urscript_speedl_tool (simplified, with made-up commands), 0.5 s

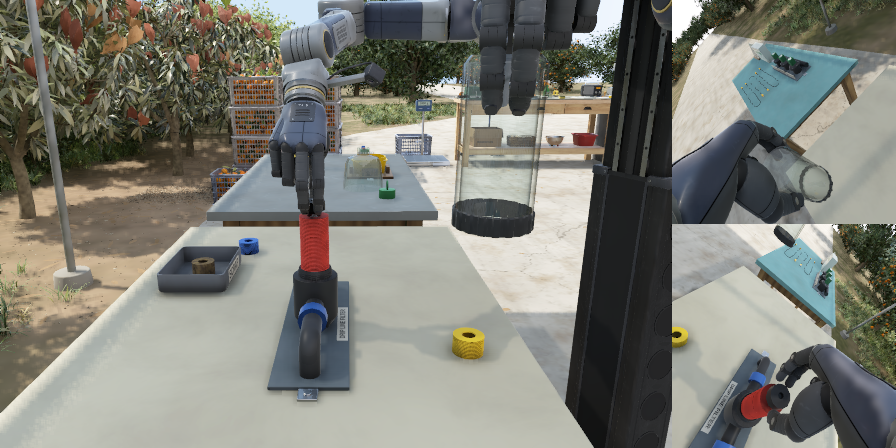R -34 171 729, 0 100 1, -5 1 -100, 37, tips 15 21 124, 24 73 125, 6 73 125, -10 40 66, -21 39 60. L 119 12 386, 0 100 0, 25 0 97, 50, tips 15 -13 124, 24 -78 126, 6 -77 126, -10 -43 56, -22 -41 51. Base. Camera 369, 0 27 96, 100 1 0

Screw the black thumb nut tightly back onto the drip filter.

right: speedl(in_tool([-0.001, 0.000, 0.002, 0.00, 0.00, -1.68]), a=5)
right: rq_move(156)
right: set_thumb([0.000, 0.000, 0.000])
right: set_index([0.000, 0.000, 0.000])
right: set_middle([0.000, 0.000, 0.000])
right: set_ring([0.000, 0.000, 0.000])
right: set_little([0.000, 0.000, 0.000])
left: speedl(in_tool([0.000, 0.000, 0.000, 0.00, 0.00, 0.00]), a=5)
left: rq_move(163)
left: set_thumb([0.000, 0.000, 0.000])
left: set_index([0.000, 0.000, 0.000])
left: set_middle([0.000, 0.000, 0.000])
left: set_ring([0.000, 0.000, 0.000])
left: set_little([0.000, 0.000, 0.000])
set_base([0.000, 0.000, 0.000])
